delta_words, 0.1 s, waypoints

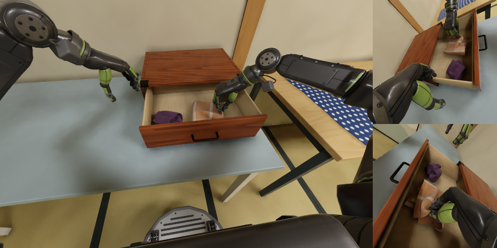R 146 377 412, -3 100 -1, -99 -3 11, 0, tips 15 40 125, 22 51 126, 6 50 125, -12 47 122, -28 49 109. L -198 257 359, 0 100 0, -70 0 -71, 66, tips 15 -6 125, 21 -87 126, 4 -87 125, -13 -87 122, -28 -90 109. Base. Head -8 49. Camera 464, 0 76 65, 100 0 0

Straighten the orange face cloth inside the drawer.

R right 4 down 19 away 10 ccw 1t506544475i497475488m499489493r500500500l500500500 L right 0 ccw 1 close 1t500500500i500500500m500500500r500500500l500500500 B500500500 E503499
